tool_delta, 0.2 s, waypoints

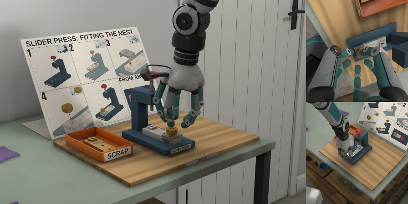R 58 376 1153, -12 99 10, 53 -2 85, 39, tips 0 -27 146, 25 -9 146, 17 21 146, -14 23 146, -25 -7 146. Base. Camera 475, 0 28 96, 100 1 0

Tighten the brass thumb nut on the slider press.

R464487472502514501520t500488501i512497501m506510500r492509501l489496501 B500500500
